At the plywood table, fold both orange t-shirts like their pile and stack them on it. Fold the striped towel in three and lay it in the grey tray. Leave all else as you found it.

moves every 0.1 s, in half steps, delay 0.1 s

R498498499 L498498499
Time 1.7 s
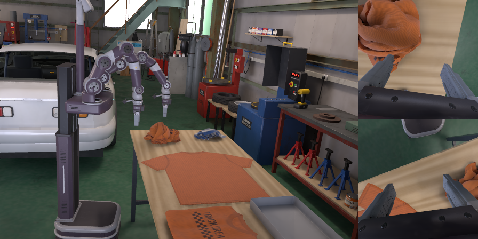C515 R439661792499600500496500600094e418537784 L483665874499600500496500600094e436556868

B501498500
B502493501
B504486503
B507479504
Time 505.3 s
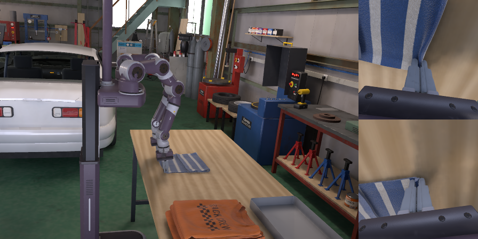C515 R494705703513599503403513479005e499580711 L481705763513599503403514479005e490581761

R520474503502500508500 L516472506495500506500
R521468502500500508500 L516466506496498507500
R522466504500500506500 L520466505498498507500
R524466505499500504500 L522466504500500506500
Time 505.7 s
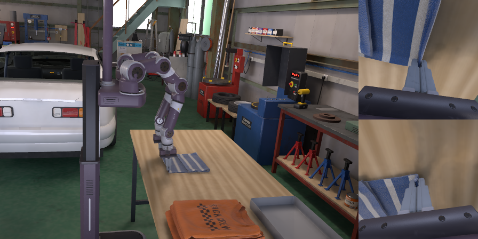C515 R498700704508600504403509479005e503574708 L485700765510600500403509478005e493574764

R524468505497500505500 L524466505
R527468507497500505500 L524468505499500504500
R527470507 L525470507499500504500
R529472506497500503500 L525472507499500504500
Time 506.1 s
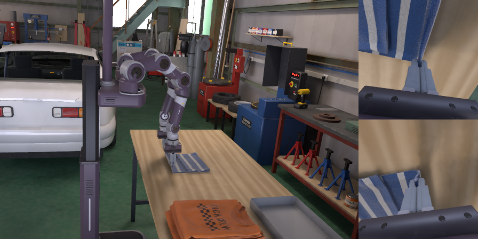C515 R504693705505600503402505479005e507566707 L491693766506600500403506478005e495566766

R531472508497500503500 L529472506501500504500
R531474508 L529474506501500504500
R531474508499500502500 L529474506499500504500
R531476508 L529476506
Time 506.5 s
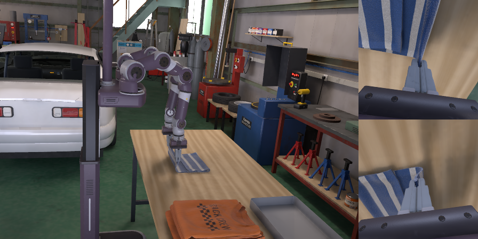C515 R511687707503600501402503479005e509560706 L497687767503600500402503478005e496560767

R534478509499500502500 L531478508501500502500
R536480508499500502500 L531480508501500504500
R527484507499500502500 L524484505
R518488505499500502500 L518488503
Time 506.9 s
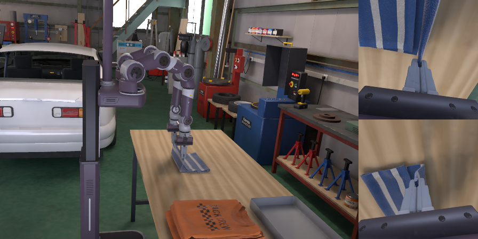C515 R519683709501600500402501479005e511556705 L504683769501600500402501478004e497555768

R509492502 L507492502
hold
hold
L498500499
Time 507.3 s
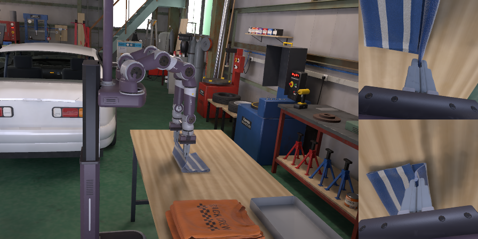C515 R522681709500600500402500479005e511555704 L507681770501600500402501478004e498554769

hold
hold
hold
R498502499 L498500499
L498502499
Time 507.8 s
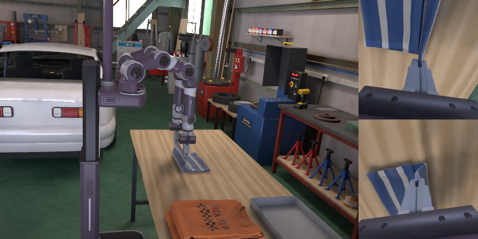C515 R522681709500600500402500479005e511555704 L507681770501600500402501478004e498554769

hold
hold
hold
Re498502499 L498498501e492502500
hold
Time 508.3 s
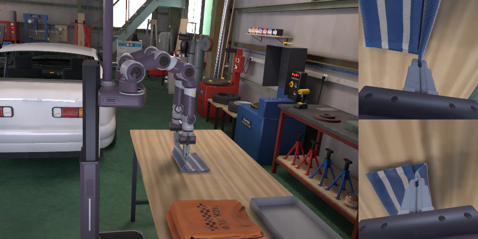C515 R521682709500600500402500479005e511555704 L507682770501600500402501478004e498555768

hold
Re500502500 L498498499501500502500e500502500
hold
hold
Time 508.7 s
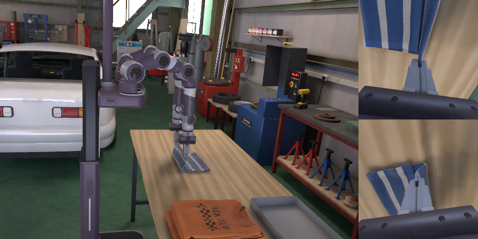C515 R521682709500600500402500479005e511555704 L507682770500600500402500478004e497555769

L498498501500500500500
hold
hold
L498498499
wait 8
R509500502 L509500502501500502500
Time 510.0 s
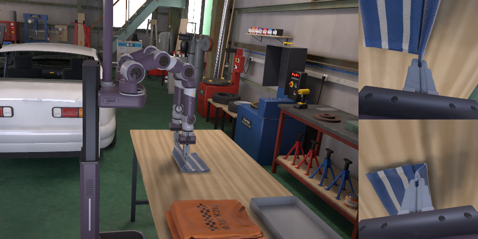C515 R521682709500600500402500479005e511555704 L507682770500600500402500478004e497555769

R520504505499500502500e516510504 L520502505499500504500e516508506
R529508508497500505500 L529508506499500504500
R536512508497500505500 L534512509499500504500
R538512508497500505500 L536512510500500506500
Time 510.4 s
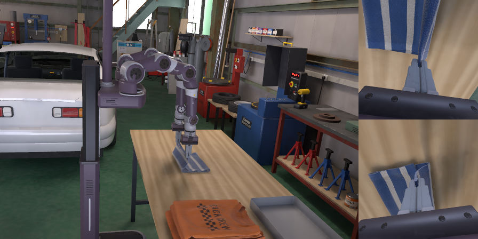C515 R526683710498600499402498478005e513557705 L511683771498600500402498478004e499556769

R536514508497500505500 L532514509500500506500
R534516509497500505500 L531516508499500504500
R532518509499500504500 L531518506499500504500
R531522508499500504500 L531522506499500504500
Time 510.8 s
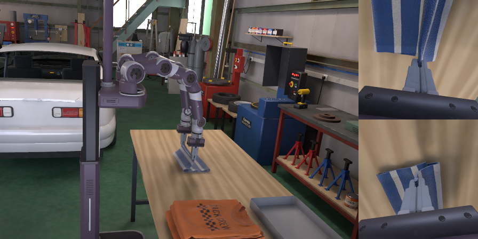C515 R534687712494600497403493479005e514564704 L519686773493600499403493478004e500563771

R531526508497500505500 L529526506499500504500
R531528506497500505500 L529528506499500504500
R529530506 L527530507499500504500
R527530507501500502500 L524530505499500504500
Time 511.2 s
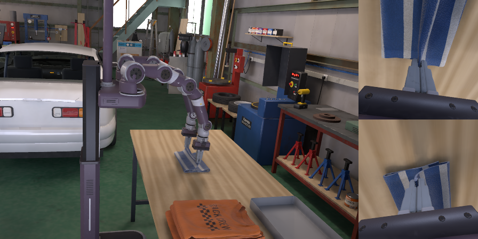C515 R542692714489599495403488479005e514576702 L526692774489599499403489478004e500573771

R523528506499500502500 L522530504
R516522504 L518524503
R509514502 L511516503500500500500
R502506501 L504508501
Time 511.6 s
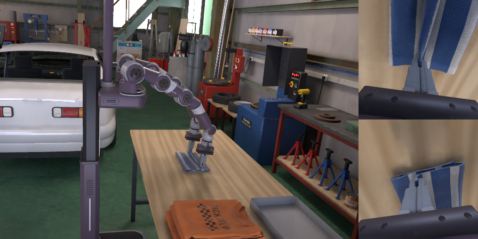C515 R547699715487599494403486479005e510591700 L531699776487599498403486478004e497586771

R498500501 L500502500
hold
hold
hold
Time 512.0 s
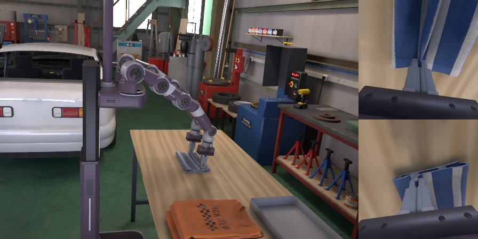C515 R548700716488599494403487479005e509595699 L532700776487599498403487478004e495590771

hold
L496494499
L496492499
L496492499
L496494499
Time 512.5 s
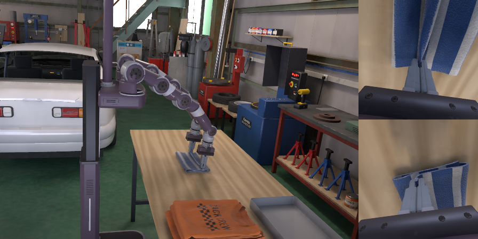C515 R548700716488599494403487479005e509594699 L532700776487599498403487478004e496589771

hold
hold
R499500498503500495512 L498502499501502496512
R504502499505500490521 L502506499503502489521
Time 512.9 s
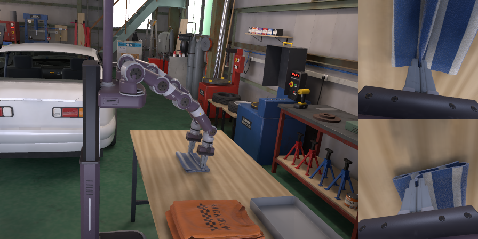C515 R548700716489599495403488479005e509594699 L532700776487599498403487478010e496588771

R506500500507502488500 L506504500502500485500
R508498500506502486500 L509500502502500485500
R506498500504500491500 L505498503501500489500
hold
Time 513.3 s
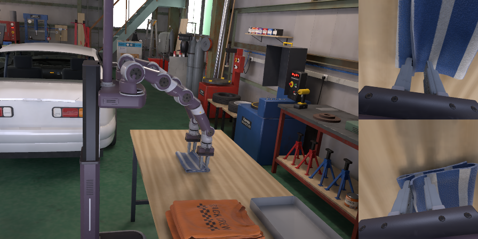C515 R550701716498600499402497479026e511589700 L534701776497600500402497479025e497585771

hold
L498498499
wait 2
R496494499
R495492497
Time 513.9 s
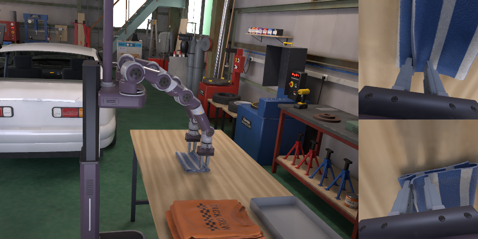C515 R550701716498600499402498479026e511589700 L534701776498600500402498479025e497585771

hold
R498494499
hold
hold
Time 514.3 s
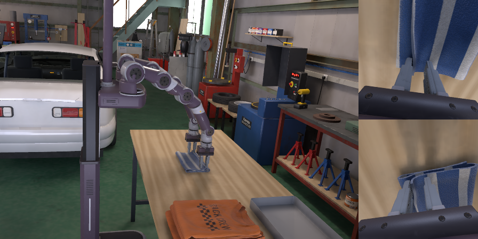C515 R550700716498600499402498479026e512587700 L534701776498600500402498479025e497585771

hold
B507500500
B519500500
B529500500
B529500500
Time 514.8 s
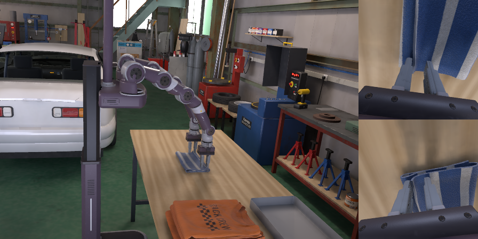C515 R552699716499600499402498479026e515587701 L536700777499600500402499479025e500585772

B521500500
hold
R484490496
hold
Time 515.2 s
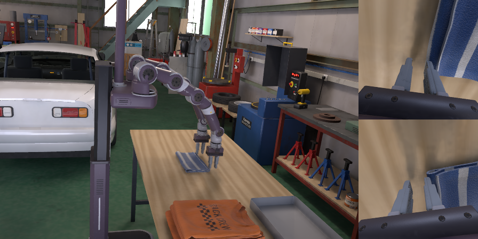C515 R564701719497600499402497479026e524587703 L548702780497600500402497479025e510584774

hold
hold
hold
hold
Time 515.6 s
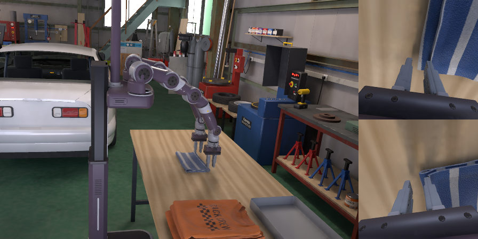C515 R561699718498600499402498479026e524587703 L545700779498600500402498479025e509585774

hold
hold
hold
R498490501500500500504 L496488501500500500504
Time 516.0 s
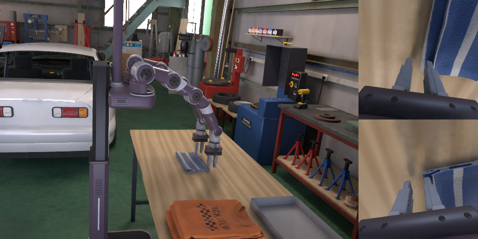C515 R562700719498600499402498479026e524587703 L546701779498600500402498479025e509584774

R498484501500500500513 L498480501501500502513
R497482503499500502500 L498478501
R494486502499498504511 L494482500499498504511
R488490501499498504500 L486490496
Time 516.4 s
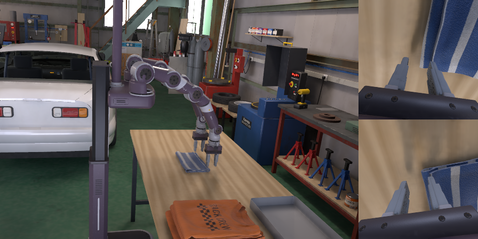C515 R562698719497600499402497479039e524584703 L546698779497600500402498479038e510581774

R477496498499500504511 L481496493499498504511
R468500497499498504500 L476498488497498505500
R463500496499498504505 L471500486497498505505
R467500495499500504500 L473502487499500504500
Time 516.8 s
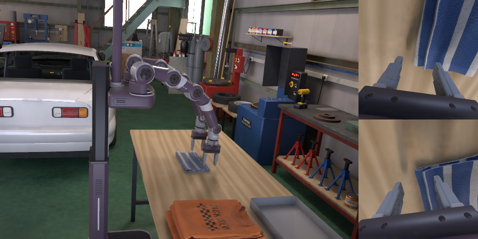C515 R558697719494600498403494478060e525582704 L542697778494600499403494477060e511579774

R474500495499500504500 L478502490499500504500
R482500497 L488500493
L495498497
hold
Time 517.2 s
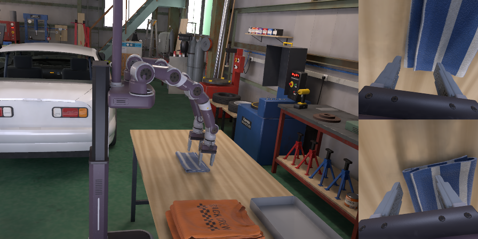C515 R552697718491600498403491477065e525580705 L538697776491600498403491477065e511578773

hold
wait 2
R500498500
hold
hold
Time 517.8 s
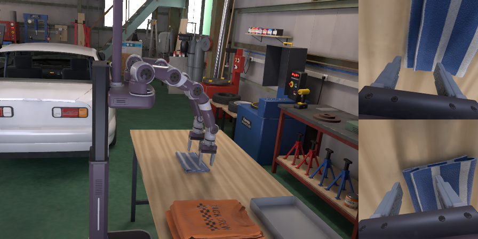C515 R552697719491600498403491477065e525580705 L538697776491600498403491477065e511578773

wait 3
Re502500501 Le502500501
Re505498503 L498496499e504498501
Re507496502 Le507496502
Re507496502 Le507498502
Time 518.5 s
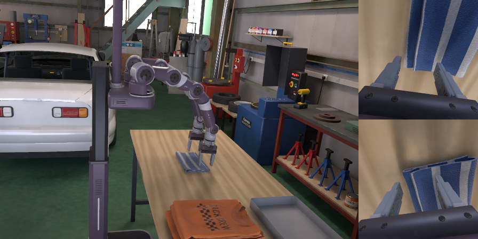C515 R552697719491600498403491477065e525580705 L538697776491600498403491477065e511578773

R498496499
Re502500499 Le501500502
R498498499e500504500 Le501502502
Re500504500 L498498501e501502502
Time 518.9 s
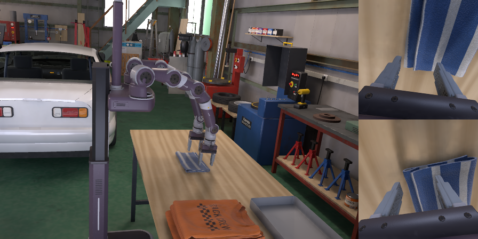C515 R552697719491600498403491477065e526579706 L538697776491600498403491477065e512577773

hold
hold
hold
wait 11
R498502499 L500502500
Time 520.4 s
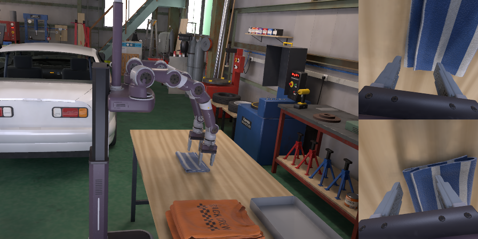C515 R553697719491600498403491477065e526579706 L538697776491600498403491477065e512577773

R498508501 L502508499
R498512501 L502512499
R496516499 L500516500
R498516501 L500516500
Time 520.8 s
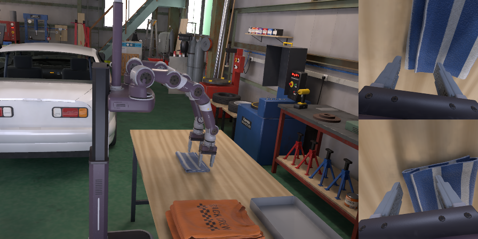C515 R552699719491600498403491477065e526581706 L539699776491600498403491477065e512579773

R498516501502498499500 L500516500
R498512501 L500512500
R498508499 L498508499
R499502498 L498504499
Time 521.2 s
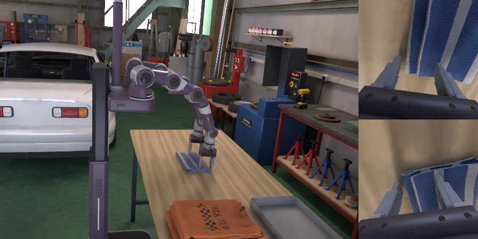C515 R552703719491600498403491476065e525585705 L539703776491600498403491477065e511584773

R498500499
hold
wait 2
R498500499 L498500501
R498502499 L498502499
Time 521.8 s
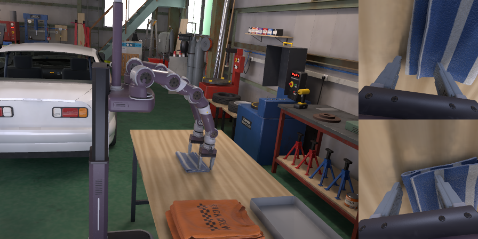C515 R552703719491600498403491476065e525586705 L539703776491600498403491477065e511585773

R498504499 L498504499
R498504499 L498504499
R498504499
L498502499
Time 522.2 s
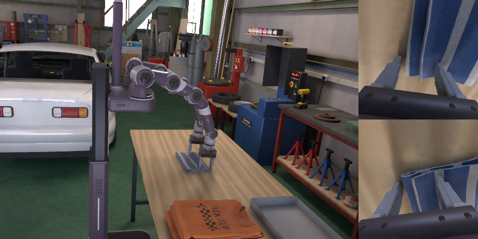C515 R552704719491600498403491476065e525587705 L539704776491600498403491477065e510586773

R498502499
R498504499500500500496 L496502499500500500496
R496504499 L496502499
R493502498500500500494 L496502499500500500496
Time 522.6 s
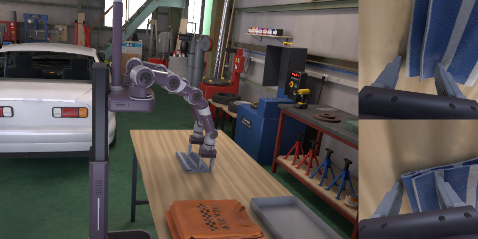C515 R552705719491600498403491476063e524588705 L539705776491600498403490477061e510586773

R493502498 L493502498
R493504498498500501496 L493502498501500502495
R491504496 L491504498
R491502498501500502496 L493502498498500501496
